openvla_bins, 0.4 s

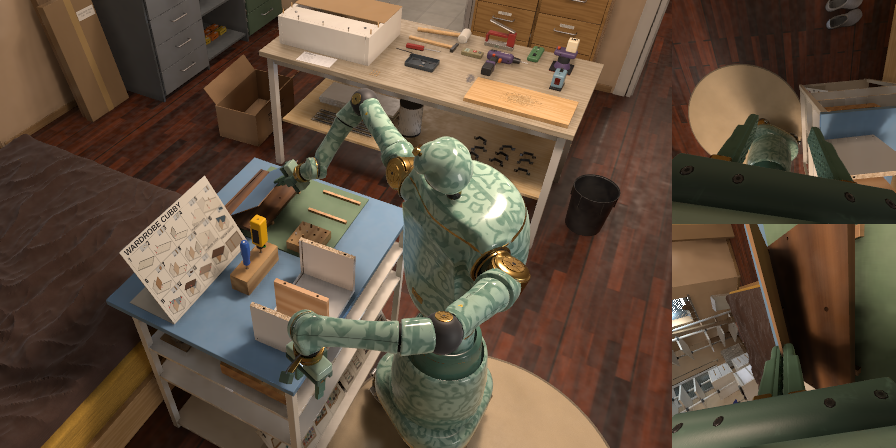R -217 -157 2231, -71 19 68, 55 76 35, 2. L -64 383 1417, -2 74 67, -69 -50 53, 62. Base. Camera 1562, 0 -72 -69

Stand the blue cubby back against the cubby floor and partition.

130 118 117 129 128 128 0 128 128 128 128 128 128 143 128 128 128
